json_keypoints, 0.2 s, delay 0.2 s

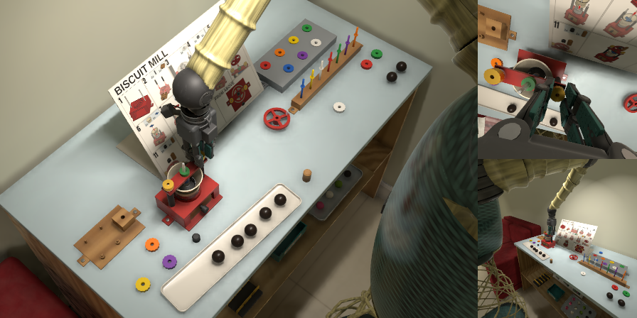R 672 -21 958, 0 1 -100, -8 -100 -1, 23. Base. Camera 146 552 2062, 33 -46 -83, -81 -58 0
{"arm": {"points": [671.7, -21.7, 1078.4, 673.3, 0.4, 958.6, 670.0, -42.1, 958.3]}, "base": [0.0, 0.0, 0.000]}

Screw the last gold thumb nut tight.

{"arm": {"points": [672.1, -22.2, 1078.8, 686.4, -10.7, 958.8, 656.8, -32.4, 958.8]}}
